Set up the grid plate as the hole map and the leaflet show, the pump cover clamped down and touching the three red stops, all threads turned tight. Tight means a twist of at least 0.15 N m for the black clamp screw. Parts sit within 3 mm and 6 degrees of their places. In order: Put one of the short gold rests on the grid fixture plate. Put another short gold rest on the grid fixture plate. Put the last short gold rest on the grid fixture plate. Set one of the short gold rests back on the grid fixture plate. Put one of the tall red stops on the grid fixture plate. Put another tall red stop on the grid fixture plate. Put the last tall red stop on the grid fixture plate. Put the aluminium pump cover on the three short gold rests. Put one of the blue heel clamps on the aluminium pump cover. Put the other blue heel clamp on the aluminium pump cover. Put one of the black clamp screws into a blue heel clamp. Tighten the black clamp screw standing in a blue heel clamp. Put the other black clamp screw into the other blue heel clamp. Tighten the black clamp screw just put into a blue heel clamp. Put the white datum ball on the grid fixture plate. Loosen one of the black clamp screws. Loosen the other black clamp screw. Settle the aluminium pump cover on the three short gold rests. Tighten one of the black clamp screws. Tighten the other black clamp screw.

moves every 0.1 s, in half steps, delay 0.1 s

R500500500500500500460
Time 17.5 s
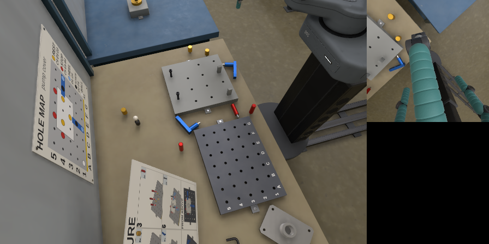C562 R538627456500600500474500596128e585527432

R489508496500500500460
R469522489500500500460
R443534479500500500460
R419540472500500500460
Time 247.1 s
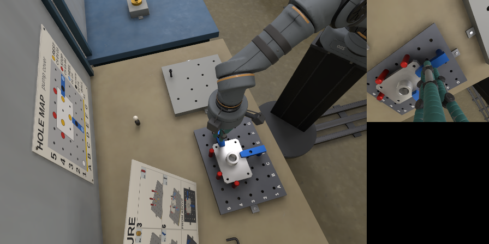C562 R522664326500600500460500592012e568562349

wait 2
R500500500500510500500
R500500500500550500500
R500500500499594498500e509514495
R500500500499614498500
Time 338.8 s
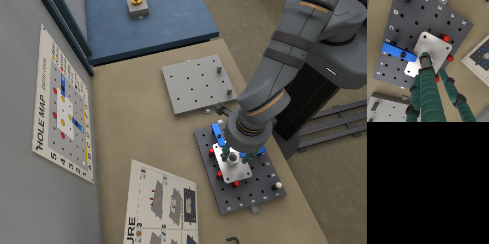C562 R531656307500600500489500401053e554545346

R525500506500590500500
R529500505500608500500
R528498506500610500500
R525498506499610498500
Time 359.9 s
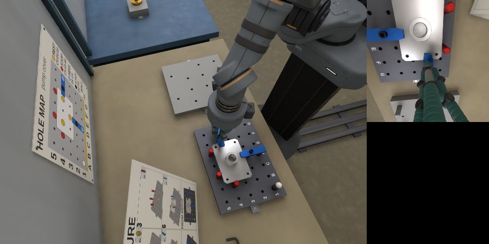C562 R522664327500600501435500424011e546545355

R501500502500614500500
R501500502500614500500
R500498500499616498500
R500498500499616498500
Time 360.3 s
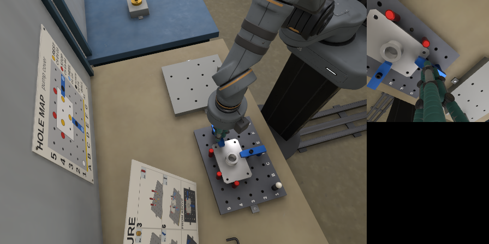C562 R522664327501600501400501499011e546544353

R500498500500614500500
R500498500500614500500
R500498500500616500500
R500498500500618500500
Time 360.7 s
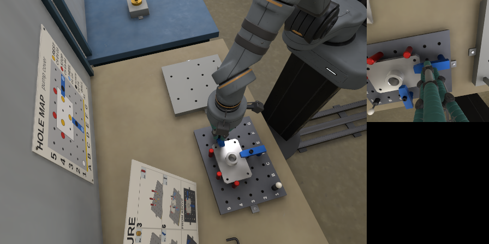C562 R522664326501600500433501575012e547543352

R500498500500618500500
R500500500498618501500
R501500502498618501500
R500500500500616500500
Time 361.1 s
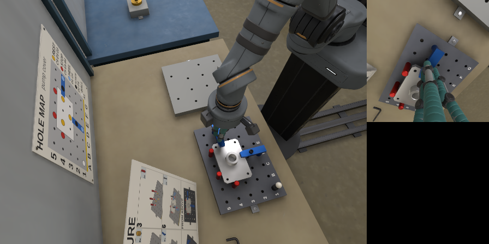C562 R522664327500600499513501599012e548543350

R500500500499616498500
R500500500500616500500
R500498500500616500500
R500500500500618500500
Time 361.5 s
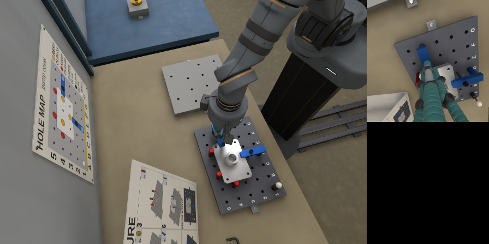C562 R522664326499600499583501555012e550543349

R498500501500618500500
R498498501500590500500
R500498500500546500500
R501498502500514500500
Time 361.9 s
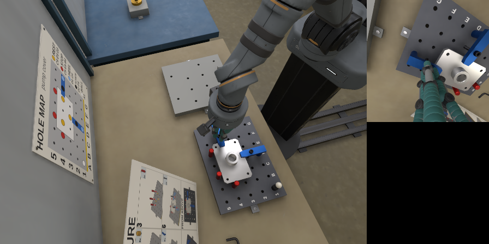C562 R522664326499600500599501487012e552543347

hold
hold
R500500500500500500514
hold
hold
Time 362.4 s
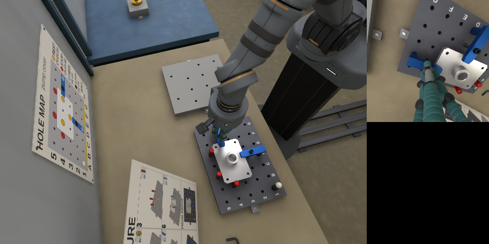C562 R522664326499600500599501485013e552543347

R500500500
hold
hold
R500498500
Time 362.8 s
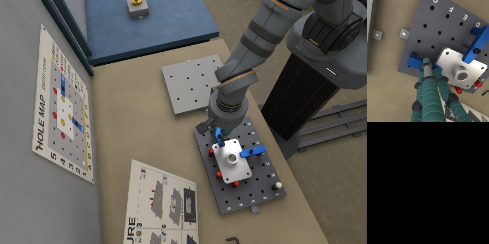C562 R522664327499600500599501485026e552543347

R500496500
hold
hold
hold
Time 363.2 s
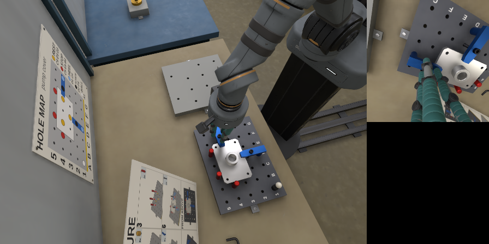C562 R522664327499600500599501485026e552543347

R500484500500494500500
R502468499500480500500
R506468498500444500500
R511478494500410500500
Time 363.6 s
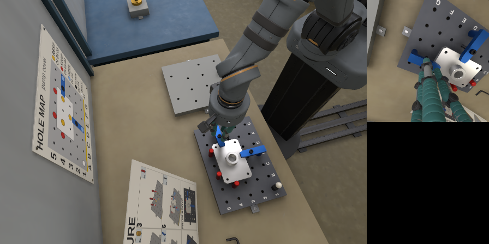C562 R522659326499600499600501497026e554541348

R515486490500394500500
R517490489502392499500
R518492491500392500500
R518494491500392500500
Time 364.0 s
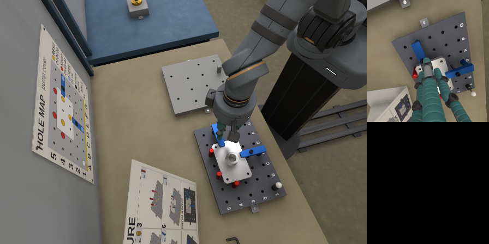C562 R526656324499600500573501568026e556539350

R518496491500392500500
R517498489500392500500
R517498489500390500500
R517496489500390500500
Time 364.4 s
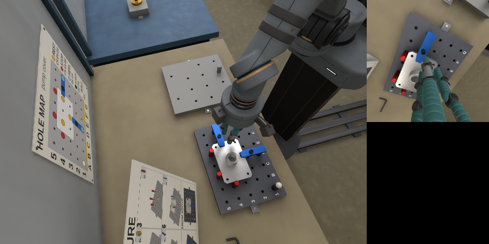C562 R529655322499600499501501600026e557538351

R518498491502392499500
R518498491502392499500
R517500489499392498500
R515500490499392498500
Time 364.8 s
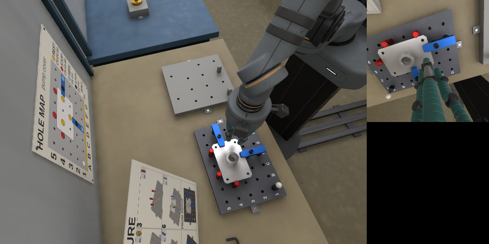C562 R533655320500600500428500569026e558538351

R517500492500392500500
R518500491500392500500
R518500491500392500500
R517500489500392500500
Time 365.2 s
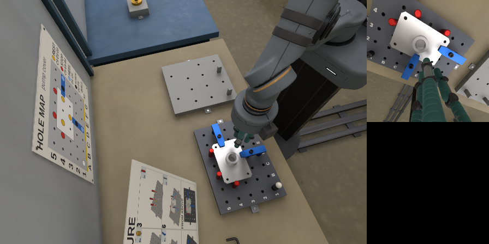C562 R537655318501600500400501495026e559538351

R517502489500392500500
R517502489500390500500
R517504489500390500500
R518504491500392500500
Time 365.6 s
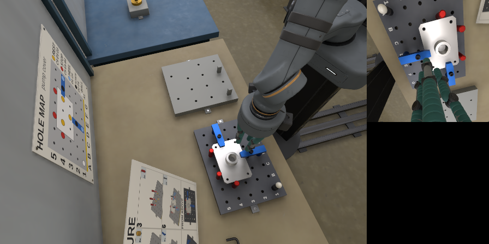C562 R541655316500600500435500424026e560538351

R520506490500392500500
R520508490500396500500
R519514488500416500500
R515516490500442500500
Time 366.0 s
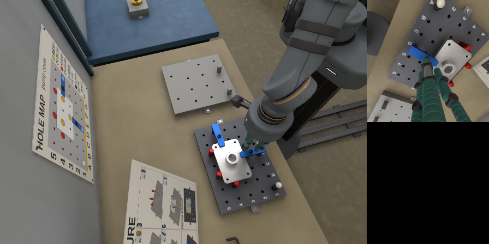C562 R545657314500600501507501400026e561539350

R511512494500470500500
hold
hold
hold
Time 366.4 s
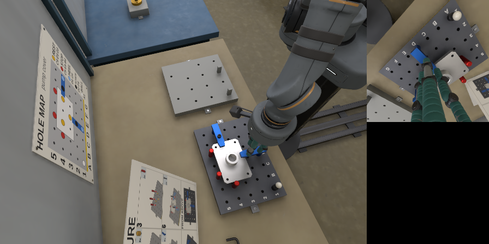C562 R547659313500600501527501404026e562540348

R498512501
R498524501
R500526500
R500518500
